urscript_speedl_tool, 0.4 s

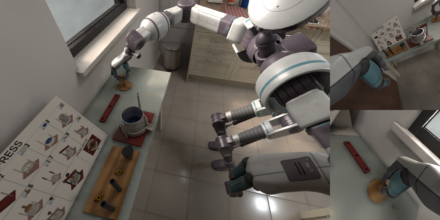R -261 635 793, 0 100 0, -97 0 -25, 17, tips 22 38 153, 30 75 154, 5 77 155. L 203 384 94, 0 100 0, 100 0 -2, 28, tips 21 -34 153, 30 -82 155, 6 -82 154. Base. Camera 715, 2 77 64, 100 -2 0

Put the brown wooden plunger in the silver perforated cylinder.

speedl(in_tool([-0.001, 0.000, -0.103, 0.00, 0.00, 0.00]), a=5) # right
rq_move(250) # right
set_thumb([0.002, 0.012, -0.004]) # right
set_index([-0.001, -0.010, -0.003]) # right
set_middle([0.002, -0.004, -0.002]) # right
speedl(in_tool([0.000, 0.000, 0.000, 0.00, 0.00, 0.00]), a=5) # left
rq_move(195) # left
set_thumb([0.000, 0.000, 0.000]) # left
set_index([0.000, 0.000, 0.000]) # left
set_middle([0.000, 0.000, 0.000]) # left
set_base([0.000, 0.000, 0.000])
